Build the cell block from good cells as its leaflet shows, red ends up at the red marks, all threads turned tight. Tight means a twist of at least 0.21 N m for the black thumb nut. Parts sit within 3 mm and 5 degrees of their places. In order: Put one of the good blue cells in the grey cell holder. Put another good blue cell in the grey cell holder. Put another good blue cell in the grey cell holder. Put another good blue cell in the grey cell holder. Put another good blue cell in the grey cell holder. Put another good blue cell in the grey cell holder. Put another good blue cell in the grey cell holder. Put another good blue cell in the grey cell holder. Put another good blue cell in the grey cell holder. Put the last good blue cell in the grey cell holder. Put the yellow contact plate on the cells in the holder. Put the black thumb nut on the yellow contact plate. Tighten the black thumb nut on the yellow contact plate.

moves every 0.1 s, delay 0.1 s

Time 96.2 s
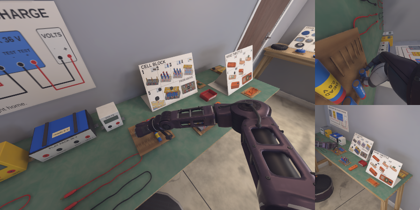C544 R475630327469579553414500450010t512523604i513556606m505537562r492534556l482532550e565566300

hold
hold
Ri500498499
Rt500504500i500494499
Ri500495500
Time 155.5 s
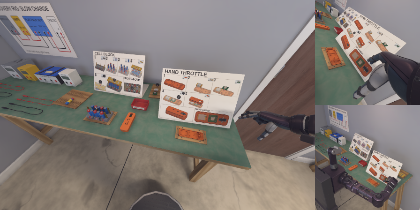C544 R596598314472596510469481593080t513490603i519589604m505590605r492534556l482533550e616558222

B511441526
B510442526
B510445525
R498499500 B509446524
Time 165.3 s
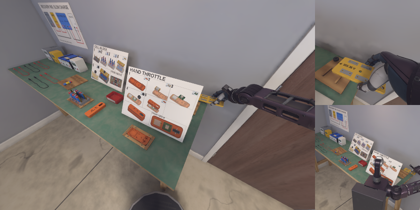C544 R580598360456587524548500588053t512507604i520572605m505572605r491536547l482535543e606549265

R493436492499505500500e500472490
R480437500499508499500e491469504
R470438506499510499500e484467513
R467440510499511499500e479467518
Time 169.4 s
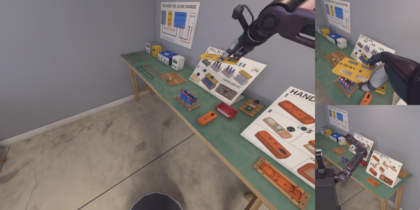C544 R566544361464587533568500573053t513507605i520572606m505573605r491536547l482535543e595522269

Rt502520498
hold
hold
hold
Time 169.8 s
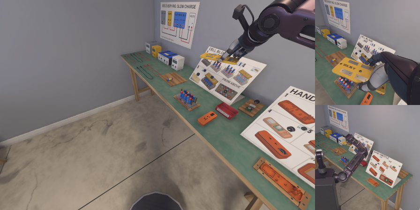C544 R565545361464587533568500573053t513507605i520572606m505573605r491536547l482535543e593522269

hold
hold
R497505502500501500500
R495513506500502500500
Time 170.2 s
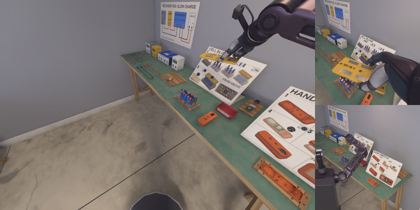C544 R565545361464587533568500573053t513507605i520572606m505573605r491536547l482535543e593522269

R492527513501503501500
R491538520501505501500
R489548525501507501500
R487554528501508501500e484518528
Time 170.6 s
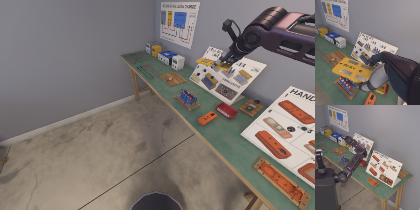C544 R563557368465587536572500570053t513507605i520572606m505573605r491536547l482535543e591527276

R485558529502508501500e481521530
R485558530502508501500e478525531
R486558529502508501500e476531531
R487558528502508501500e473534530
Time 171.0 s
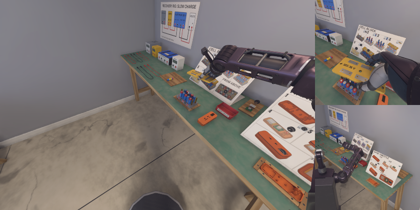C544 R558580380468586541579501561053t513507605i520572606m505573605r491536547l482535543e582537288

R488555525502508501500e472535527
R490549522502507501500e473532521
R493539514
R496528507501502500500
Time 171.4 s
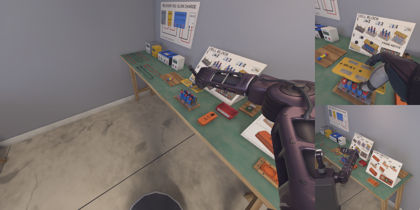C544 R554602390471584545585501553053t513507605i520572606m505573605r491536547l482535543e572550297

R498516501
R499510499
R499504499
R499502500
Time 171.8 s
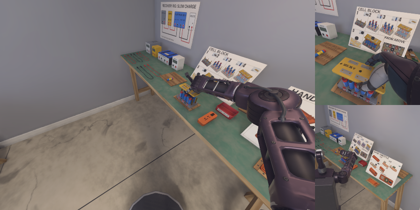C544 R553608391471584546585501553053t513507605i520572606m505573605r491536547l482535543e571553298

hold
hold
hold
R499500499
R499503499
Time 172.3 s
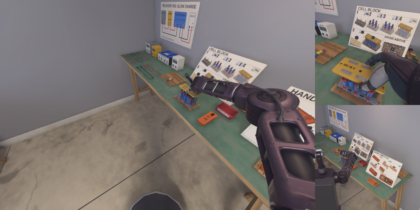C544 R553609391471584546585501553053t513507605i520572606m505573605r491536547l482535543e571554298

R499505499501500499500
R499504499
R499503499
R499502499
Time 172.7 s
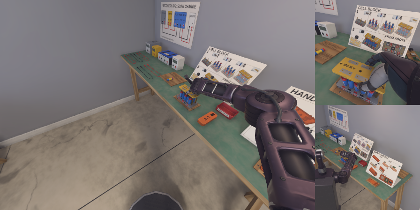C544 R553611391472584546585500553053t513507605i520572606m505573605r491536547l482535543e570555298

R499502499
R499502499
R499503499
R499503499
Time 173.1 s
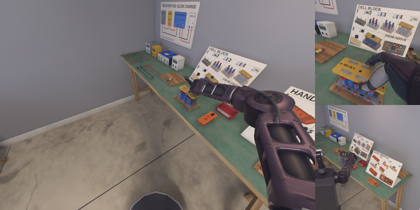C544 R553612391472584546585499553053t513507605i520572606m505573605r491536547l482535543e570556298

R499503499
R499502499
R499502499
R499502499
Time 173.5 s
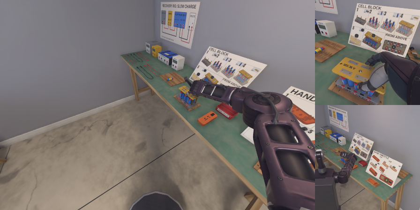C544 R553614391472584546585499553053t513507605i520572606m505573605r491536547l482535543e570557298

R499502499
R499502499
R499502499
R499503499
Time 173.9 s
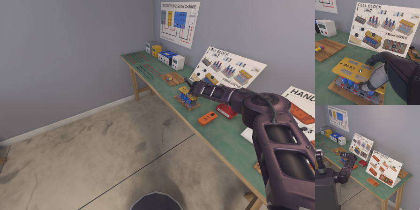C544 R553615391472584546585500553053t513507605i520572606m505573605r491536547l482535543e570558298

R499503499
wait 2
Rt500516499i500492500m499492499
R499500500t500506500i500497500m500497500
Rt500499500i500501500m500501500
Rt500497500i500503500m500503500
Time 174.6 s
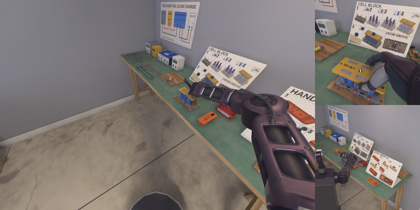C544 R553616391472584546585500553054t513506605i520573606m505573605r491536547l482535543e570558299

Rt500496500i500505500m500505500
Rt500493500i500507500m500507500r500498502l500500502
Rt500495500i500504500m500504500r500498505l500498504
Rr500499505l501497504
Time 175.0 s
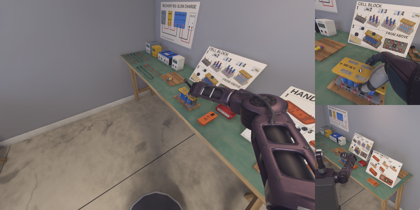C544 R553616391472584546585500553067t513500605i520579606m505579605r491534548l481535544e570559298

R499498498t499500500l501498504
R501493496l500500502
R503486492r500500502l500500502e509487496
R507474487499498500500e517477491
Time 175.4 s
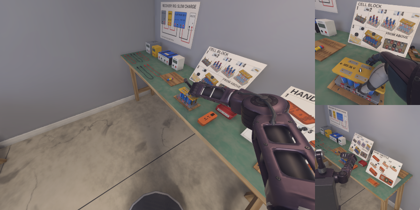C544 R554615391472584547585499553068t513499605i520580606m505580605r491534552l482533548e572556298

R511461483497495499500e524471485
R516448482494488497500r500500502l501500501e527466480
R518438483491481495500t500504500i500496500m500495500e525463477
R520434483491476493500t500511500i500489500m500488500e522465477
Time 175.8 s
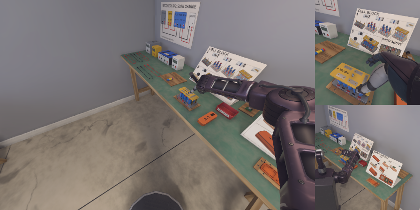C544 R559598384469587539579500561068t512499605i520579606m505579605r491534555l482533550e581543290

R521434483492475490500t500511500i500489500m500488500e517470478
R523434481494474488500t500510500i500491500m500495500e514473480
R523435480495474486500t500503500m500496500
R523439480497475486500t500503500
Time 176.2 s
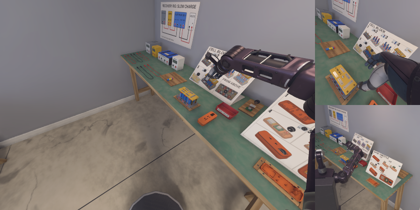C544 R568573377472594519554498584044t512511605i520567606m505568605r491534555l482533550e588532282

R522443480498477486500t501507499i499496499m500495499r500500499
R517455484499482489500t500502500i500499500m500499500r501500500
R511466488499487492500
R506479492500492495500
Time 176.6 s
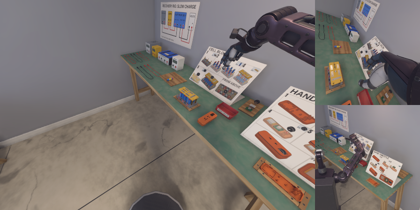C544 R577552370484598511527494596037t513515604i520565605m505565605r492534555l482533550e589527278

R503487495500495497500i500501500
R502493497t500499500r499500500
R500496498500499499500
hold
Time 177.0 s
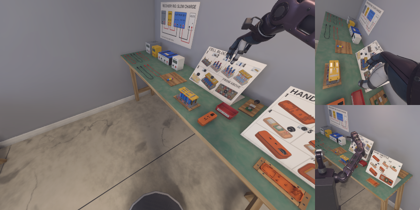C544 R579548368487599510520493598039t513513605i520566606m505565605r492534555l483533550e589526277

hold
hold
B500499500
B498495501
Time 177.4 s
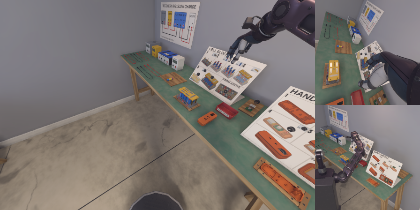C544 R579547368487599510520493598040t513513605i520566606m505565605r491534555l482533550e589526277

R499499499 B495489503
B492483505
B489477507
B487472509
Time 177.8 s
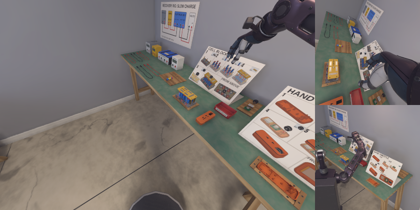C544 R579547368487599510520493598040t513513605i520566606m505565605r491534555l482533550e590526277

B484466510
B482461511
B480456513
B478452514
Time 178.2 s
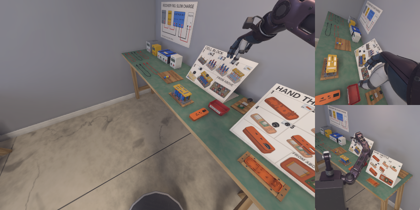C544 R579547368487599510520493598040t513513605i520566606m505565605r491534555l482533550e588526278

B476447516
B475444516
B473440517
B472438518
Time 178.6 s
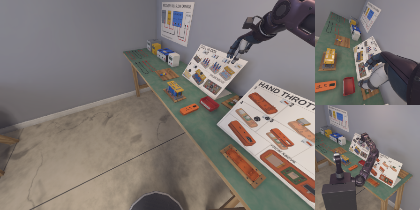C544 R579547368487599510520493598040t513513605i520566606m505565605r491534555l482533550e589526277

B471435519
B471434519
B470433520
B470433520
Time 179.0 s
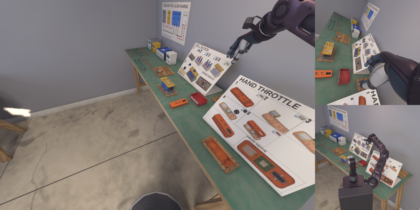C544 R579547368487599510520493598040t513513605i520566606m505565605r491534555l482533550e589526277

B470433519
B470433519
B470434519
B471435519
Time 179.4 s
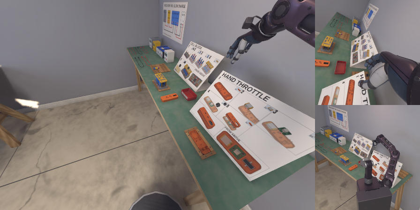C544 R579547368487599510520493598040t513513605i520566606m505565605r491534555l482533550e589526277

B472438518
B473441517
B475445517
B477449516
